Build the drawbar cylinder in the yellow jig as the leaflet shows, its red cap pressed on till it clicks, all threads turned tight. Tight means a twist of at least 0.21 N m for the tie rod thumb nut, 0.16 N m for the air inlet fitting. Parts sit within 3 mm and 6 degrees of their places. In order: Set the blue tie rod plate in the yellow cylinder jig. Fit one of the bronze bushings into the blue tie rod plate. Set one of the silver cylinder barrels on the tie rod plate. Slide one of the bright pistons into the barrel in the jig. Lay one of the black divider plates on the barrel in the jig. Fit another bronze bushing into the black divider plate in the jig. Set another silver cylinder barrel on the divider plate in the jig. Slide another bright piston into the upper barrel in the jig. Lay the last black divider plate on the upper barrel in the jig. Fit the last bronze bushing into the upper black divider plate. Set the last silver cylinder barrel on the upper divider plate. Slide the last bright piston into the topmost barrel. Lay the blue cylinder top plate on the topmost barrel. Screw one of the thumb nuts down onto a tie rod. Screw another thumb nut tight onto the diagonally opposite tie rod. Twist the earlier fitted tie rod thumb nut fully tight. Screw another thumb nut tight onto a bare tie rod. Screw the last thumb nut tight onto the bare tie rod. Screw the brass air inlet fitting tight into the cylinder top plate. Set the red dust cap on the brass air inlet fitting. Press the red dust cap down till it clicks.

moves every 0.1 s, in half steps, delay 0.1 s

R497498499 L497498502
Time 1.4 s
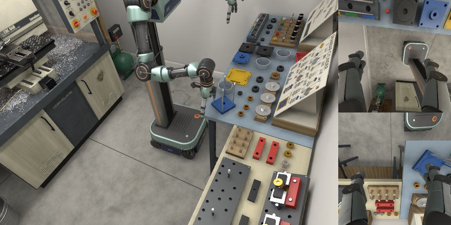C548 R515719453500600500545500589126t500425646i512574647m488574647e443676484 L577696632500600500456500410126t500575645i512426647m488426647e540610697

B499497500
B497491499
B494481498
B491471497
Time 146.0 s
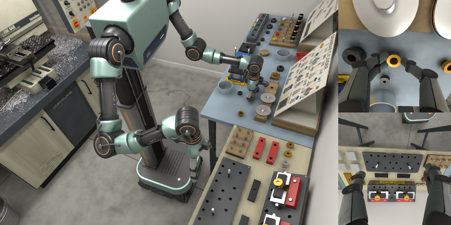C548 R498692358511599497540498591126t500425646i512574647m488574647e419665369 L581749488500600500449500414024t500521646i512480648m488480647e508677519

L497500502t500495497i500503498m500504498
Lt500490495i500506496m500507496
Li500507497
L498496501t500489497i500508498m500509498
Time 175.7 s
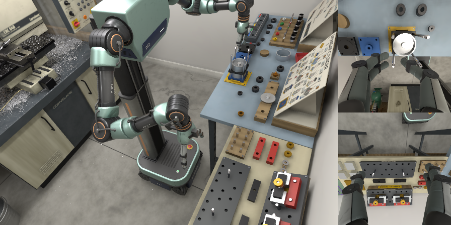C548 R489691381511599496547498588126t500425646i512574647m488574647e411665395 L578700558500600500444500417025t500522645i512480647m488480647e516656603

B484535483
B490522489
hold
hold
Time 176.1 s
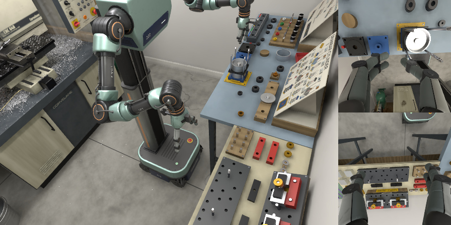C548 R486691388511599496550498587126t500425646i512574647m488574647e408665407 L580700562500600500442499419025t500522645i512480647m488480647e520657611

hold
hold
hold
L497500511
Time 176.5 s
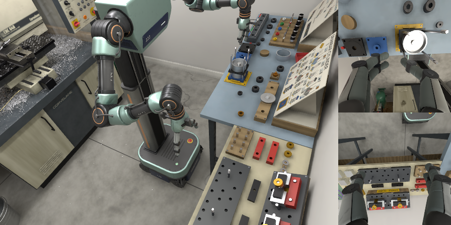C548 R486692386511599496550498587126t500425646i512574647m488574647e409665406 L580700560500600500442500419025t500522645i512480647m488480647e520656611

hold
hold
hold
hold
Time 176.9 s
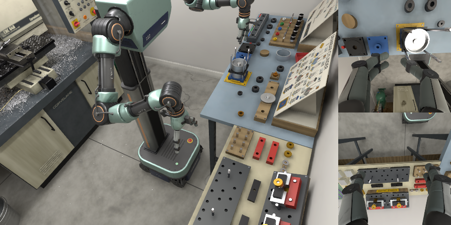C548 R486692387511599496550498587126t500425646i512574647m488574647e409665407 L580700561500600500442500419025t500522645i512480647m488480647e520656611

L498480501t500503501i500497500m500497500
L500464507500504500500t500511501i500489500m500489500
L506464517500512500500t500519500i500481500m500481500
L510478529500524500500t500524500i500475500m500475500
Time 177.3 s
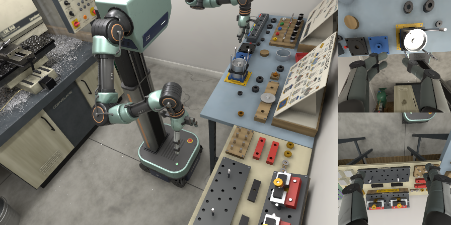C548 R486691387511599496550498587126t500425646i512574647m488574647e409665406 L581695562500600500439500421045t500532646i512470647m488470647e522652614

L521508546500540500500t500526500i500473500m500473500
L530534561500554500500t500523499i500475499m500475499
L534550573500564500500t500516499
L536552576499568498500
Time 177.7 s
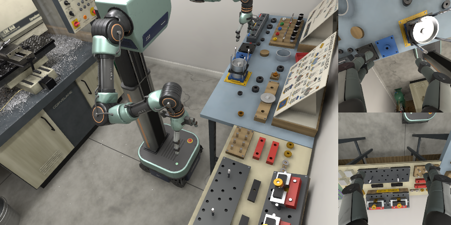C548 R486691387511599496550498587126t500425646i512574647m488574647e409665406 L588702576500600500411500454106t500562645i512439646m488439647e521645619

L535554577499568498500i500497500
L535554577500570500500
L536552576500570500500
L537552573499570498500
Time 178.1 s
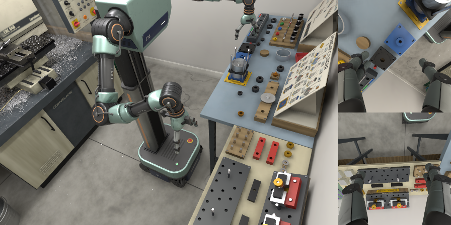C548 R486691387511599496550498587126t500425646i512574647m488574647e409665406 L596714593499600499400499503109t500564645i512437647m488438646e521646619

L535552574501568497500
L533552571502564499500
L527556556502552499500
L518560538502538499500
